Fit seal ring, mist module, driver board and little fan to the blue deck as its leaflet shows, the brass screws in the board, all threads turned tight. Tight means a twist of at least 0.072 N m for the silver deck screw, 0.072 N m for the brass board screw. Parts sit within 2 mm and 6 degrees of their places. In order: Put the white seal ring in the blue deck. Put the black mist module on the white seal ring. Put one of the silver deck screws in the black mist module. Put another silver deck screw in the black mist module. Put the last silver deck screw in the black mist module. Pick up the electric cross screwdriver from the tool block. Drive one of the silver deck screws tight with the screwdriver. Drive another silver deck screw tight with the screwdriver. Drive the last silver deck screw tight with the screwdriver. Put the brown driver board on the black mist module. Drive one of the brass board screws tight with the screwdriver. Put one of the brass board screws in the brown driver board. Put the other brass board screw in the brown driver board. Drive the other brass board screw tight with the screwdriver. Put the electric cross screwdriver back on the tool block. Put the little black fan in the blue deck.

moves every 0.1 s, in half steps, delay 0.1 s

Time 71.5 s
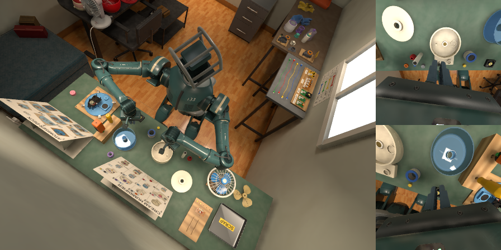C565 R458776364500600501400500496008e415726422 L513766324501600499432501573008e584726295

B499459468
B500459467
B500460468
B499460469
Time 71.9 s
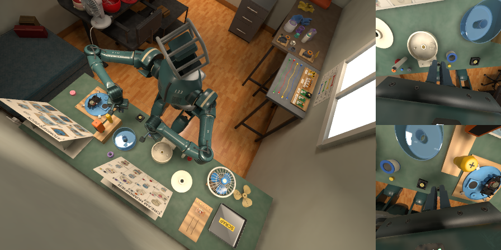C565 R439776383500600501400500506008e402726445 L490766338501600499440501580008e558726301

B499461469
B499461469
B500462470
B500464471
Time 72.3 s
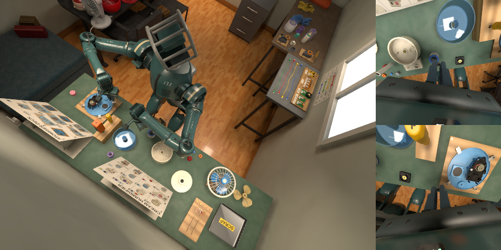C565 R423776403500600501401500515008e391726467 L470766353501600499447501585008e534726310

B500464471
B499465472
B499466474
B500468475
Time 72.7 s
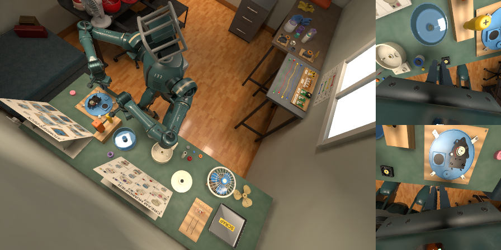C565 R410776421500600501403500523008e384726489 L452766368501600499454501589008e512726320

B500470476
B500471476
B500472478
B500474480
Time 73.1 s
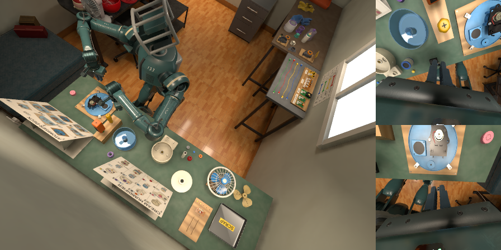C565 R400776438500600501405500530008e379726508 L439766382501600499461501592008e494726331

B500476481
B500478482
B500479483
B500481485
